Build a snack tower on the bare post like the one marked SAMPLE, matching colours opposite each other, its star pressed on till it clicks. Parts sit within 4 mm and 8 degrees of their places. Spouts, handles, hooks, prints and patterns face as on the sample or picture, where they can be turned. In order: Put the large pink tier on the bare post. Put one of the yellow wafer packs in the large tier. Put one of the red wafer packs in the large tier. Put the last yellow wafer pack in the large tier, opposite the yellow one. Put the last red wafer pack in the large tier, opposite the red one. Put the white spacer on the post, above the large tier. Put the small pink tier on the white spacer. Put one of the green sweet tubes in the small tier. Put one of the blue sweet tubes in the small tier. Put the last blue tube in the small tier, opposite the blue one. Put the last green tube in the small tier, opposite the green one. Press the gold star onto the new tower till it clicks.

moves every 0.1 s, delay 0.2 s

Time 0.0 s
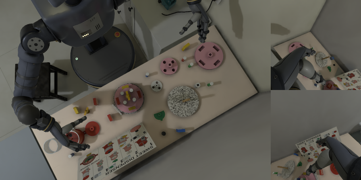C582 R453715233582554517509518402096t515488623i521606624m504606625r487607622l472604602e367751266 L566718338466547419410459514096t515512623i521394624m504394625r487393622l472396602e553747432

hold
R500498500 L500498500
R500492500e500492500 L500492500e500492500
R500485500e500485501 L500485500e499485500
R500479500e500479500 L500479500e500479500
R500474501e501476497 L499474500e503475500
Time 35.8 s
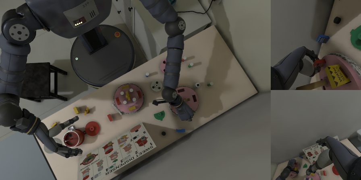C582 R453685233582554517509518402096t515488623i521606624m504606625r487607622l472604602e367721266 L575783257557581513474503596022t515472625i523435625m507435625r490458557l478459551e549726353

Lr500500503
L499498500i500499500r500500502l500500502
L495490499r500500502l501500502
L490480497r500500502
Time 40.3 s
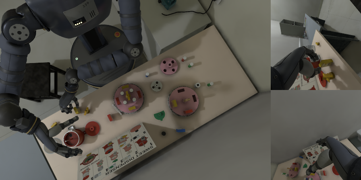C582 R453685233582554517509518402096t515488623i521606624m504606625r487607622l472604602e367721266 L420783260529580447588500548026t515472624i524431625m506431625r490460565l479461559e501732328

L500500501
hold
hold
L503485499t500497500i500504500m500503500e503503503
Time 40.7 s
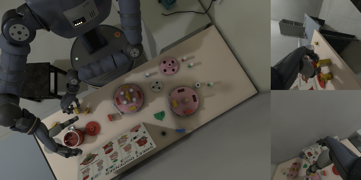C582 R453685233582554517509518402096t515488623i521606624m504606625r487607622l472604602e367721266 L420784260529580447588500548027t515474624i524432625m506432625r490460566l478461560e501731327

L507470496500501500500i500505500m500504500e507505506
L516461492t500496500i500505500m500504500e514500503
L526458488500502500500t500497500i500505500m500504500
L535460484t500497500i500505500m500504500
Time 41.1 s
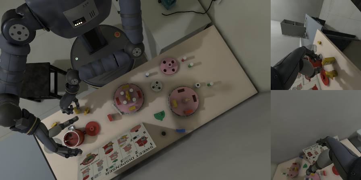C582 R452685233582554517509518402096t515488623i521606624m504606625r487607622l472604602e367721266 L424773259528580447588500547020t515471624i524436625m506436625r490460566l478461560e504732329

L540465483500502500500t500497500i500505500m500504500e537472490
L544470484500502500500t500497500i500505500m500504500e540471494
L547473484t500497500i500506500m500504500
L548476486500502500500t499497500i500506499m500504500
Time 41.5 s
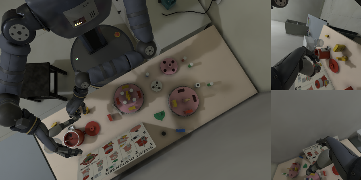C582 R453685233582554517509518402096t515488623i521606624m504606625r487607622l472604602e367721266 L438759252527580446590500544012t515468624i524442626m506440625r490460566l478461560e515724326

L550478487t499497500i500506499m500505500
L552481488500502500500t500496500i500503500m500505500
L552483490500502500500t500496500m500505500
L553485492500502500500t500496500i500501500
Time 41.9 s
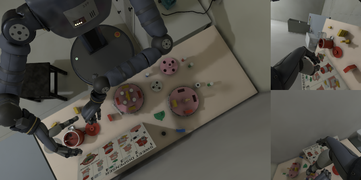C582 R453685233582554517509518402096t515488623i521606624m504606625r487607622l472604602e367721266 L462748246525580445591500541001t515464624i524449625m506447625r490460566l478461560e536712329

L554487494500502500500t500496500e530485519
L555489496t500496500e527489521
L555489498500502500500t500498500
L555491500t500496498i499503499m500503498r500500499l500500499
